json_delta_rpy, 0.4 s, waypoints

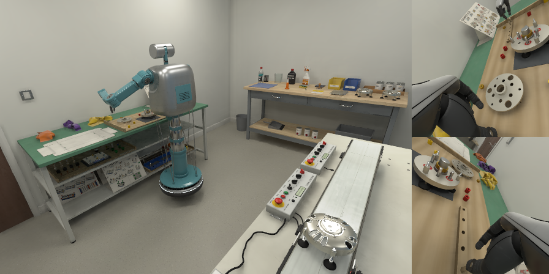R 536 -263 98, 0 1 -100, 53 85 0, 12, tips 15 28 125, 15 66 126, 7 43 74. L 479 356 166, 0 0 -100, -71 70 0, 25, tips 15 -19 125, 15 -75 125, 6 -44 74. Base. Camera -1534 1245 739, 62 -67 -41, -75 -66 -4

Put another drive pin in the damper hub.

{"right": {"position": {"x": 9.7, "y": -11.8, "z": -11.7}, "rotation": {"roll": -0.6, "pitch": -0.3, "yaw": 2.0}, "grip": 0.12, "thumb": {"thumb_x": 0.2, "thumb_y": 0.0, "thumb_z": 0.0}, "index": {"index_x": -0.1, "index_y": 0.2, "index_z": 0.0}, "middle": {"middle_x": -0.1, "middle_y": -0.2, "middle_z": -0.1}}, "left": {"position": {"x": 0.0, "y": 0.1, "z": 0.0}, "thumb": {"thumb_x": 0.3, "thumb_y": 0.1, "thumb_z": -0.1}, "index": {"index_x": 0.2, "index_y": 0.9, "index_z": 0.0}, "middle": {"middle_x": 0.0, "middle_y": 0.8, "middle_z": -0.6}}}
